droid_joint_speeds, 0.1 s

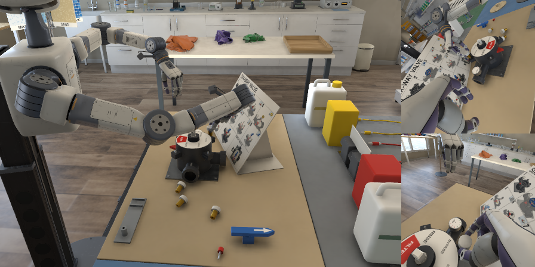R joints 66 5 -41 42 85 -95 -43, 604 -16 966, -45 9 -89, 18 98 1, 13, tips 15 28 124, 15 66 125, 6 45 63, -10 43 56, -22 42 51. L joints 100 73 -104 117 100 -49 -15, 480 242 1024, 0 0 -100, -57 82 0, 35, tips 15 -22 124, 23 -71 125, 7 -72 125, -10 -40 66, -21 -40 59. Torso joints 727. Base. Camera 358 -1137 1552, 16 87 -47, 98 -19 -2

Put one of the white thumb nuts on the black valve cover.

[-0.03, 0.00, 0.00, -0.01, -0.01, 0.02, -0.03, 1.00, 0.000, 0.000, 0.000, 0.000, 0.000, 0.000, 0.000, 0.000, 0.000, 0.000, 0.000, 0.000, 0.000, 0.000, 0.000, 0.00, 0.00, 0.00, 0.00, 0.00, 0.00, 0.00, 0.64, 0.000, 0.000, 0.000, 0.000, 0.000, 0.000, 0.000, 0.000, 0.000, 0.000, 0.000, 0.000, 0.000, 0.000, 0.000, 0.000, 0.000, 0.000, 0.00]
